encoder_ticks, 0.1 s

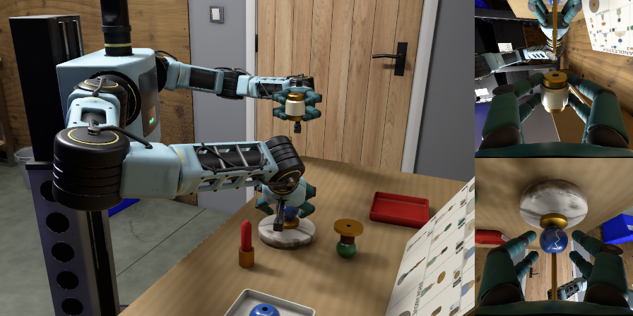R joints 80 81 -91 116 121 -51 -148, 435 -198 87, 15 69 -71, -98 21 0, 51, tips 19 -33 131, 19 34 131, -19 33 131, -19 -34 131. L joints 72 34 -73 91 -21 48 9, 459 -82 267, -21 -98 0, 98 -21 0, 30, tips 19 25 130, 19 -21 130, -19 -26 130, -19 27 131. Torso joints 580. Base. Camera 339 -1013 495, -1 94 -35, 100 1 -1
2962,2969,1009,3370,3430,1469,359,51,19,-33,131,19,34,131,-19,33,131,-19,-34,131,2868,2430,1214,3083,1812,2597,2148,30,19,25,130,19,-21,130,-19,-26,130,-19,27,131,580,0,0,2048

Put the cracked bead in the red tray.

2971,2938,968,3367,3410,1510,371,43,19,-29,130,19,29,131,-19,28,131,-19,-28,131,2867,2430,1214,3083,1812,2597,2146,15,19,16,128,19,-6,125,-19,-5,123,-19,4,123,581,0,0,2048
